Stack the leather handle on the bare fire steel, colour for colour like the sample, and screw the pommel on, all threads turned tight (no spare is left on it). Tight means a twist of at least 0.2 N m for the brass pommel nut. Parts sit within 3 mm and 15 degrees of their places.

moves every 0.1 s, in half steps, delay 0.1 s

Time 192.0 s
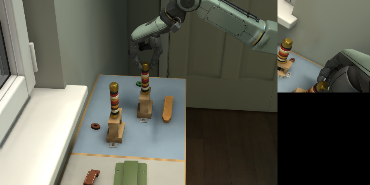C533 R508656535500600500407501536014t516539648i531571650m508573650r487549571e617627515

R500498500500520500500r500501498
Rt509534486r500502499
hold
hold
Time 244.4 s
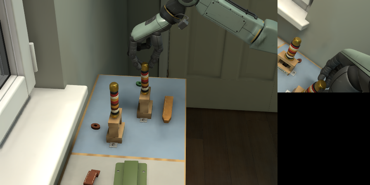C533 R508655536500600500401500512013t516540647i530576650m508570648r487550572e616627515

R500500498500512500500r500501497
R500500498500522500500
R500500498500532500500
R500500498500538500500t506532487r500501498
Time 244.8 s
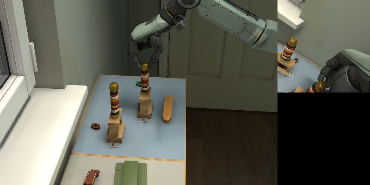C533 R508655536500600500403500524013t513541647i531575649m508571649r487551569e617627515

R500500498500538500500
R498500498500538500500
R498500500500540498500
R500498500500540498500t512531488m499484493
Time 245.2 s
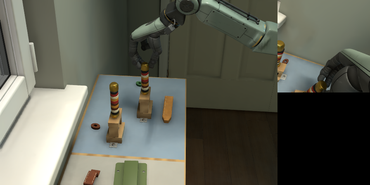C533 R507655536500600500414500551011t509542646i530573649m508571649r487552567e617627515

R500498498500538500500
R500498498500536500500t515530488
R500498498500534500500
R498498498500522500500
